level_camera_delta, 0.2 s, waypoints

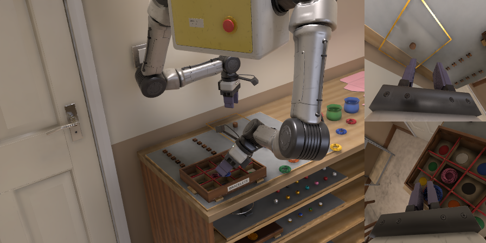R 51 776 1227, -71 70 -2, 24 27 93, 13. L 127 715 1637, 0 100 0, -45 0 -89, 40. Base. Camera 864, -5 43 90, 99 11 0

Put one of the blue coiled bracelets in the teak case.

R500505500500500500495 B500500500
